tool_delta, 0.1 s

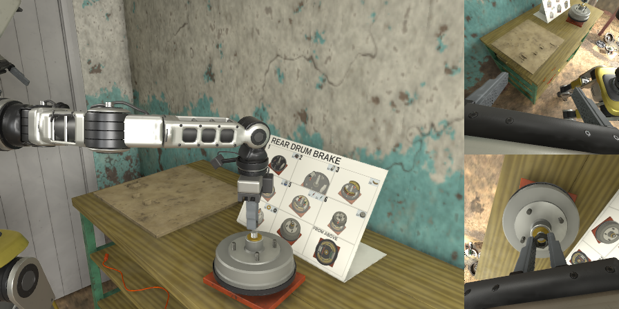R 37 465 856, 0 100 0, 19 0 98, 21. L -728 242 1389, 74 64 -20, -33 9 -94, 110. Base. Camera 631, -1 34 94, 100 2 0

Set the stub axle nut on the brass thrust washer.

R496498502501500498479 L500500500 B500500500
